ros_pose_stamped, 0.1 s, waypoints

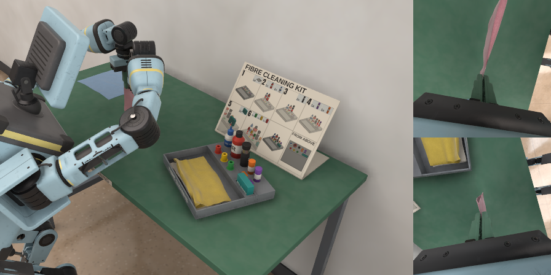R 533 -57 178, 0 0 -100, -100 7 0, 2. L 547 126 178, 0 0 -100, -100 6 0, 2. Base. Camera -37 -1218 920, 49 67 -56, 83 -56 6
right_pose: {position: {x: 0.5331, y: -0.0571, z: 0.1780}, orientation: {x: -0.683, y: 0.731, z: 0.001, w: 0.001}}
right_gripper: {position: 0.0024}
left_pose: {position: {x: 0.5475, y: 0.1261, z: 0.1778}, orientation: {x: -0.686, y: 0.728, z: -0.002, w: 0.001}}
left_gripper: {position: 0.0023}
base: {forward: 0.0000, left: 0.0000, turn_left: 0.000}

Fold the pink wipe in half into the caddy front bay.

right_pose: {position: {x: 0.5327, y: -0.0569, z: 0.1779}, orientation: {x: -0.682, y: 0.731, z: -0.002, w: 0.003}}
right_gripper: {position: 0.0041}
left_pose: {position: {x: 0.5467, y: 0.1256, z: 0.1773}, orientation: {x: -0.686, y: 0.727, z: -0.001, w: 0.002}}
left_gripper: {position: 0.0030}
base: {forward: 0.0049, left: -0.0174, turn_left: -0.011}
